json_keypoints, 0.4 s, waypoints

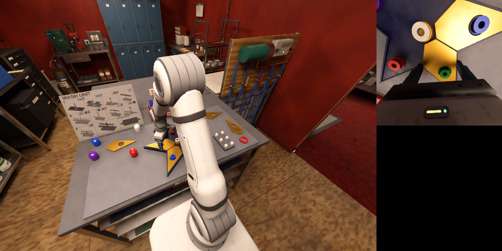R 512 27 924, 0 0 -100, -78 63 0, 86. Base. Camera -1 114 1529, 66 -32 -68, -44 -90 0
{"arm": {"points": [512.6, 26.6, 1043.9, 553.4, -6.2, 923.7, 471.0, 60.0, 924.2]}, "base": [0.0, 0.0, 0.000]}

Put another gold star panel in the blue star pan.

{"arm": {"points": [512.5, 26.6, 1041.9, 557.3, -9.2, 921.7, 467.2, 63.2, 922.1]}, "base": [0.2, 0.0, 0.000]}
